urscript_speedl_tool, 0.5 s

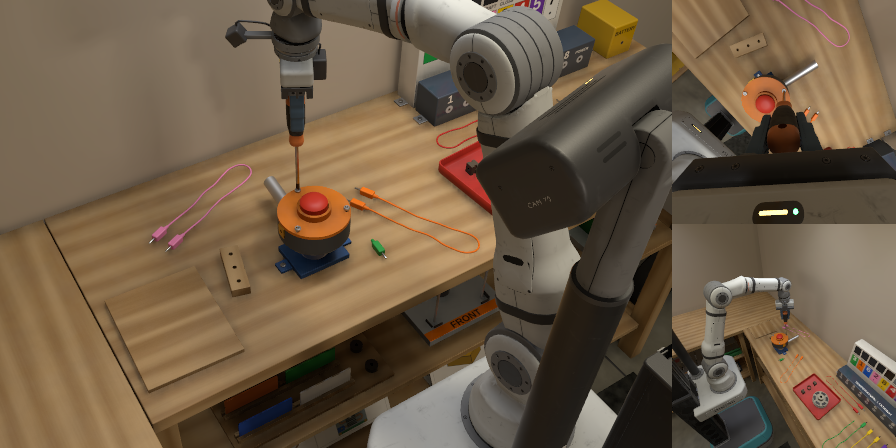R -43 798 1034, 0 100 1, -6 -1 100, 31. Base. Camera 1920, 2 71 71, 100 -2 0

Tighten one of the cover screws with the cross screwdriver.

speedl(in_tool([0.001, 0.000, -0.002, -0.01, 0.01, -2.12]), a=5)
rq_move(204)
set_base([0.000, 0.000, 0.000])
